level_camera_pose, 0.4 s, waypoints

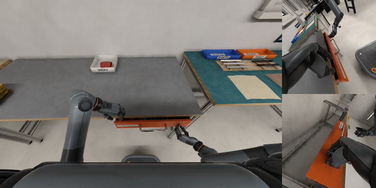R 282 688 228, 0 26 97, -100 0 0, 4, tips 17 36 123, 24 57 124, 6 57 124, -14 58 121. L -143 506 222, 0 100 1, -99 0 -13, 32, tips 17 -22 123, 26 -71 125, 6 -71 124, -15 -71 121. Base. Head 0 52. Camera 1387, 0 79 62, 100 0 0
R570672307500526597400500500004t500500500i500500500m500500500r500500500 L464627305500600501401500487032t500500500i500500500m500500500r500500500 B500500500 E500500

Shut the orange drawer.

R570672310500526597400500500004m500501500r500503502 L464627306t500501500
